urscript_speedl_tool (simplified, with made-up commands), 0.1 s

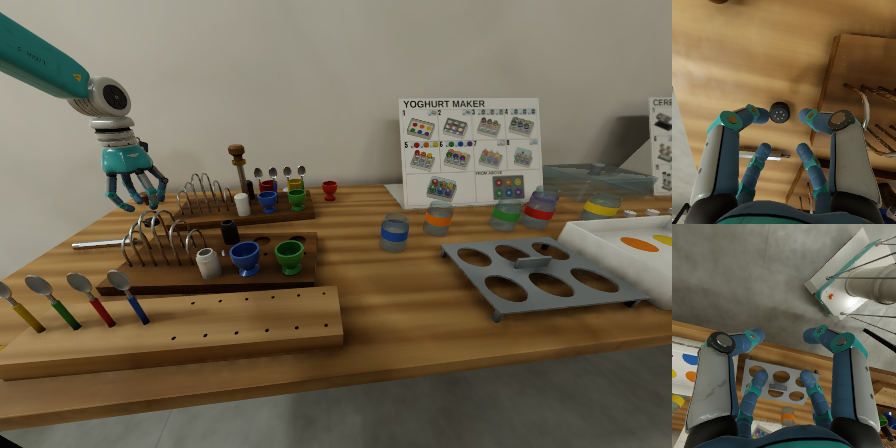R 400 94 73, 0 100 1, -92 -1 39, 59, tips 0 -36 123, 36 0 123, 0 36 123, -36 0 123. L -444 225 491, 0 100 -1, 49 1 87, 47, tips 0 30 123, 30 0 123, 0 -30 123, -30 0 123. Base. Head 24 30. Camera 285, 0 50 86, 100 0 0

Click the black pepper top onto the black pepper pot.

right: speedl(in_tool([0.000, 0.000, 0.000, 0.00, 0.00, 0.00]), a=5)
right: rq_move(135)
right: set_thumb([0.000, 0.000, 0.000])
right: set_index([0.000, 0.000, 0.000])
right: set_middle([0.000, 0.000, 0.000])
right: set_ring([0.000, 0.000, 0.000])
left: speedl(in_tool([0.003, 0.004, 0.047, 0.00, 0.00, 0.00]), a=5)
left: rq_move(159)
left: set_thumb([0.000, 0.000, 0.000])
left: set_index([0.000, 0.000, 0.000])
left: set_middle([0.000, 0.000, 0.000])
left: set_ring([0.000, 0.000, 0.000])
set_base([0.000, 0.000, 0.00])
set_head([0.00, 0.00])
